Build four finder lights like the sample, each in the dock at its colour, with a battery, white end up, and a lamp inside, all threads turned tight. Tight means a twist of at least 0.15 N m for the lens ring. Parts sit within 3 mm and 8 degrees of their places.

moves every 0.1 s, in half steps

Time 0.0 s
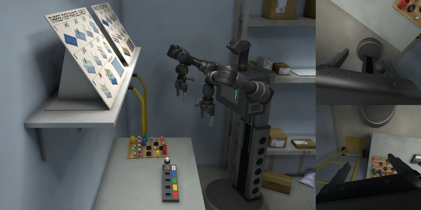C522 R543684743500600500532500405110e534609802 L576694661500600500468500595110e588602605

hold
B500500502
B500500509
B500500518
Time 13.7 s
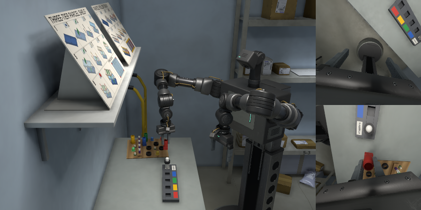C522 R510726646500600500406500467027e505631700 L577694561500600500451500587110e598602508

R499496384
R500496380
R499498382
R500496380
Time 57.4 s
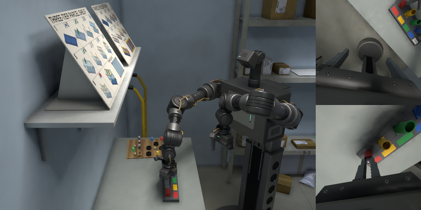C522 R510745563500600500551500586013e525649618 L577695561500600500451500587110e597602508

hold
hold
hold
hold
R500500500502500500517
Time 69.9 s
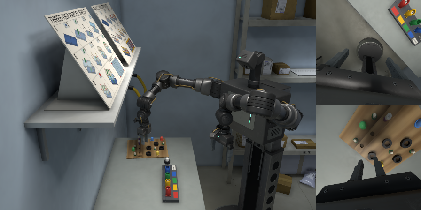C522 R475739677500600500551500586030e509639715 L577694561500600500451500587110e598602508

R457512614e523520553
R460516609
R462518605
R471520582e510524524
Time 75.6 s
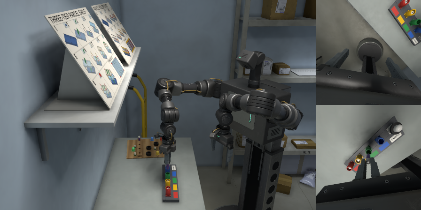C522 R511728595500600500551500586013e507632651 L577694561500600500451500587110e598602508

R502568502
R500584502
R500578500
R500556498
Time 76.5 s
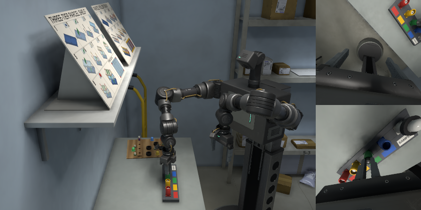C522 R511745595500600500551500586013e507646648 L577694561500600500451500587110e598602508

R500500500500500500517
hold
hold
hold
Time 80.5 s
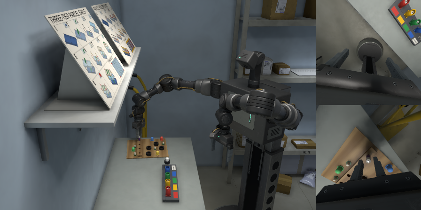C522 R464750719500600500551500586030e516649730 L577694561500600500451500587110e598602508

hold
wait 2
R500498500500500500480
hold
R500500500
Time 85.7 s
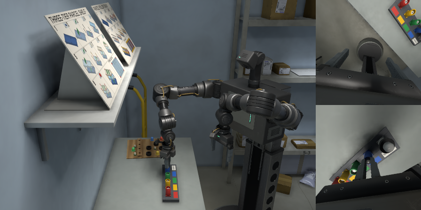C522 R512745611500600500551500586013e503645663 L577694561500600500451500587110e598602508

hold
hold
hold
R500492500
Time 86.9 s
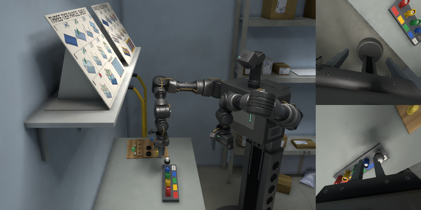C522 R501733624500600500540500592028e502636678 L577694561500600500451500587110e598602508

R423516590500476500500
R423520590500478500500
R425528590500478500500
R425532590502476500500
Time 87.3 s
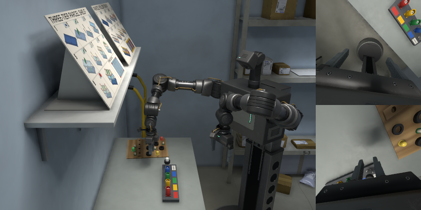C522 R487736639500600499527500596028e503638692 L577694561500600500451500587110e598602508

R423532588502476500500
R423530588500476502500
R425530588500476502500
R427534586500476502500
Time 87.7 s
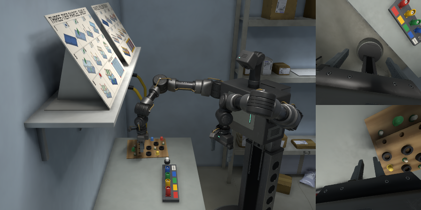C522 R470744659500600500509500600028e504641699 L577694561500600500451500587110e598602508

R431536579500478500500e500544510
R446536563500482500500
R466534541
R482524519502494502500
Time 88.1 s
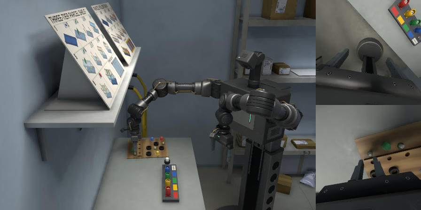C522 R460750671501600500498500600028e504649700 L577694561500600500451500587110e598602508

hold
hold
hold
hold
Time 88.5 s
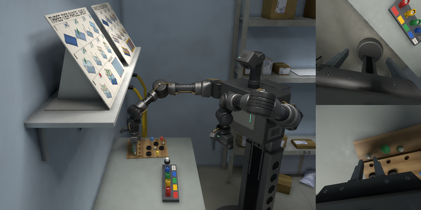C522 R458752673500600500496500600028e504650699 L577694561500600500451500587110e598602508

R500514502
R500528502
R502536502
R502532500
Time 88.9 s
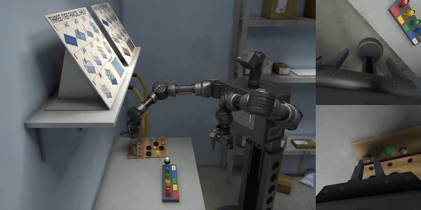C522 R458757673500600500496500600028e504653698 L577694561500600500451500587110e598602508

R500520500
hold
hold
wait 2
R500500500500500500481
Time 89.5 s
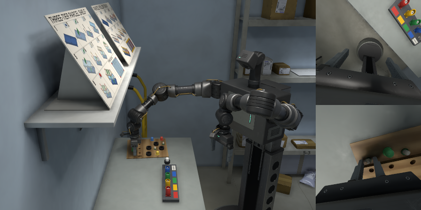C522 R458759673500600500496500600028e504654697 L577694561500600500451500587110e598602508

hold
hold
hold
R500496500
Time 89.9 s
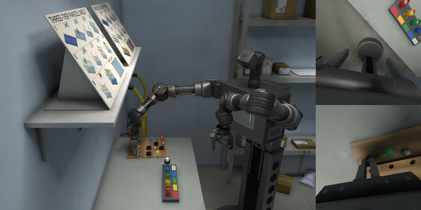C522 R458759673500600500496500600011e504655697 L577694561500600500451500587110e598602508

R500484500
R500468498
R505448495
R509436485
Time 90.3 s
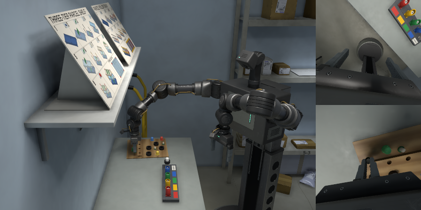C522 R458754673500600500496500600011e504651699 L577694561500600500451500587110e598602508

R522440457
R534452427
R544466404
R548476395
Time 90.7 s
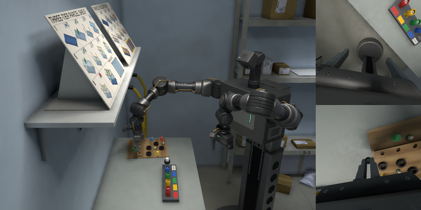C522 R466743658500600500496500600011e503645697 L577694561500600500451500587110e598602508

R553482390e492486442
R553486390
R553486390
R553486388
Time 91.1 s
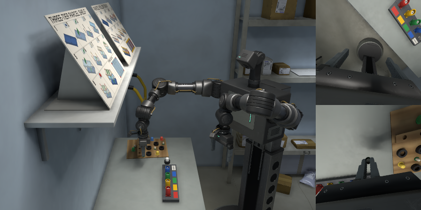C522 R476740636500600500496500600011e502643685 L577694561500600500451500587110e598602508

R553486390
R553486390
R553486390
R553484388498500500500e513494409
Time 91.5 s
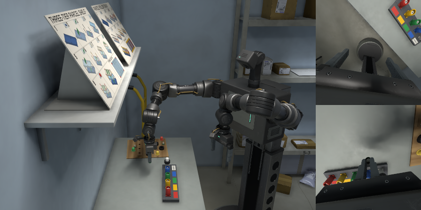C522 R486737614500600500496500600011e502643669 L577694561500600500451500587110e598602508

R553484388e517490406
R551484387
R550486391
R553484390
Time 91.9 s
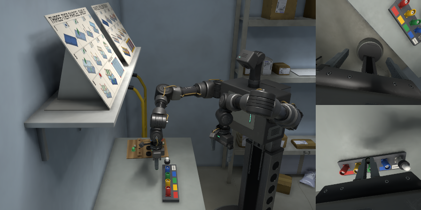C522 R495735595500600500496500600011e507642650 L577694561500600500451500587110e598602508

R555486390
R553488390
R550492393
R546498405
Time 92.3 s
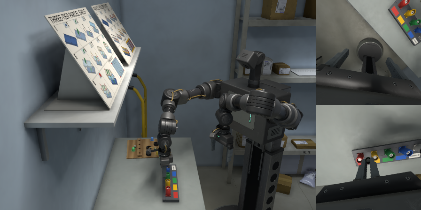C522 R507732571500600500496500600011e516642630 L577694561500600500451500587110e598602508

R533506429
R520512457
R507512483
hold
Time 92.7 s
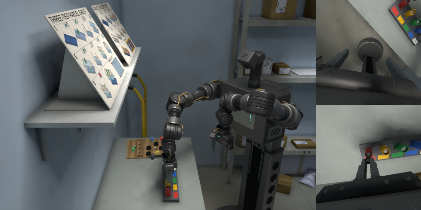C522 R510734563500600500496500600011e523645619 L577694561500600500451500587110e598602508

hold
R500498500
hold
hold
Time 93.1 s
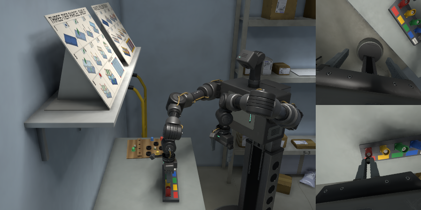C522 R510734563500600500496500600011e523645619 L577694561500600500451500587110e598602508

R500514502
R500528502
R500540502
R500542500
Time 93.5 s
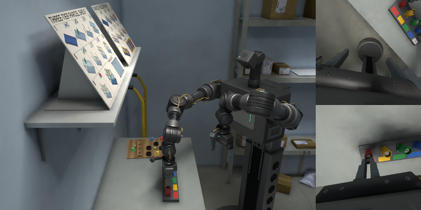C522 R510740563500600500496500600011e524648619 L577694561500600500451500587110e598602508

R500536500
R500528500
hold
R502506500
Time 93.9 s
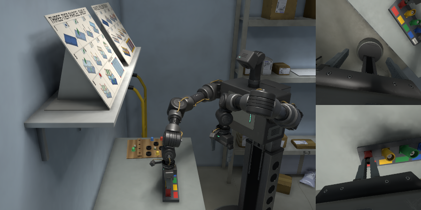C522 R510745563500600500496500600011e525652618 L577694561500600500451500587110e598602508

hold
hold
R500500500500500500517
hold
hold
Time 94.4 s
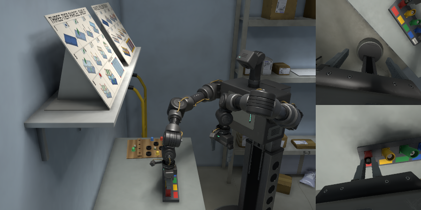C522 R510745563500600500496500600025e525652618 L577694561500600500451500587110e598602508

hold
hold
hold
R500492500
R500476500
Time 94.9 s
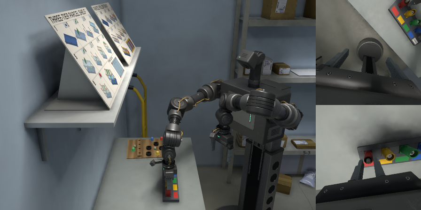C522 R510744563500600500496500600028e525652618 L577694561500600500451500587110e598602508

R497462514
R495456538
R491462570e446460575
R486472599e435464600
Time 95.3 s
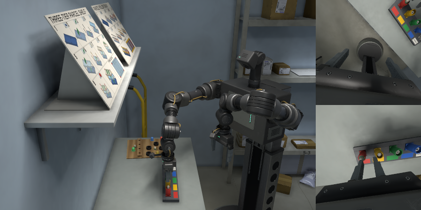C522 R510737570500600500496500600028e518645626 L577694561500600500451500587110e598602508

R482486619e437462612
R483494625e447468614
R485498627
R487498626
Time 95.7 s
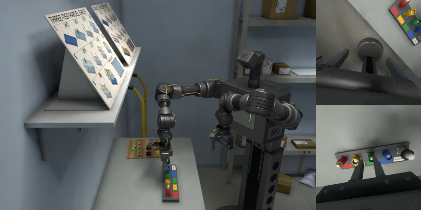C522 R506735593500600499496501600028e507639649 L577694561500600500451500587110e598602508

R483498627
R483500625
R485502625
R485500625
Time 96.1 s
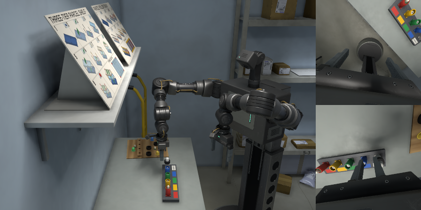C522 R503735621500600499496501600028e502639673 L577694561500600500451500587110e598602508

R484500623e502488612
R484498623e509496616
R484506623e516508621
R486518623
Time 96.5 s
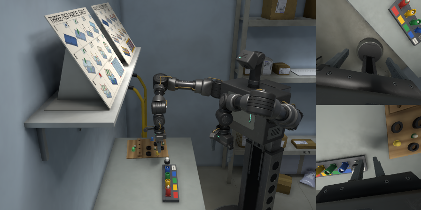C522 R499736646500600499496501600028e504638697 L577695561500600500451500587110e598602508

R484526621
R484532621
R484536621
R485538617e539514586
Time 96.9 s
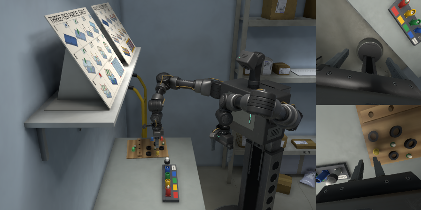C522 R496742669500600499496501600028e510643718 L577694561500600500451500587110e599602508

R485538615e542516579
R486540607e538516570
R490542588
R492534555
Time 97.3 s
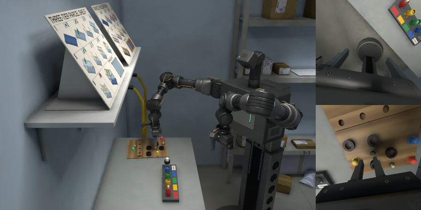C522 R494749687500600500496500600028e518646732 L577694561500600500451500587110e598602508

R495524528
R498512510
hold
hold
hold
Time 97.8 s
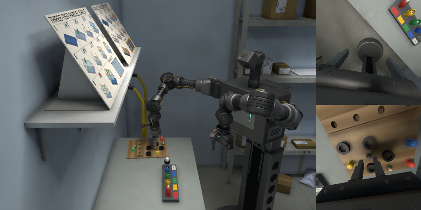C522 R493752691500600500496500600028e519647734 L577694561500600500451500587110e598602508

R502514502
R501528504e502522500
R501536504e499530496
R500532502
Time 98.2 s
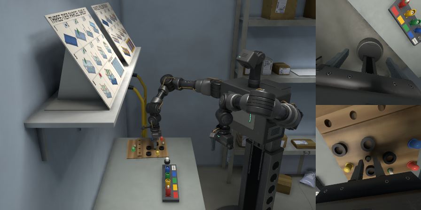C522 R493757692500600500496500600028e519650734 L577694561500600500451500587110e598602508

R500520500
hold
hold
R500498498
hold
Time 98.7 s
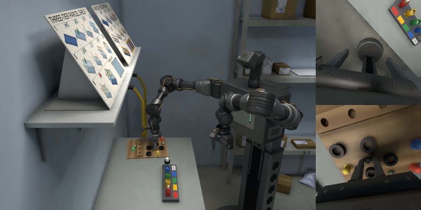C522 R493759691500600500496500600028e518652733 L577694561500600500451500587110e598602508

hold
R500500500500500500481
hold
hold
hold
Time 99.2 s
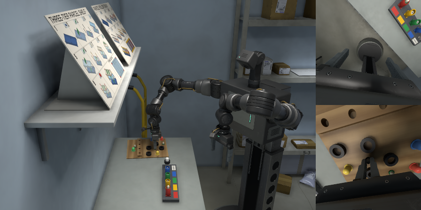C522 R493759691500600500496500600011e518652733 L577694561500600500451500587110e598602508

R500496500
R500484500
R501468496
R503448482
